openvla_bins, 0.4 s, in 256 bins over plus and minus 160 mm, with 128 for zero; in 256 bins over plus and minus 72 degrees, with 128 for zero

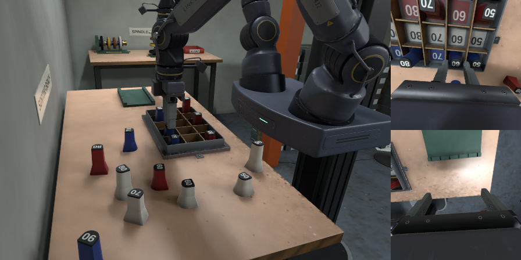R -114 -304 1110, -5 91 41, -35 -40 85, 110. L -70 -24 778, -5 91 41, 35 40 -85, 33. Base. Camera 364, 5 -91 -41

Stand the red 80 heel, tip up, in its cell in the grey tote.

128 128 128 128 128 128 255 105 123 97 129 100 116 98 128 128 128
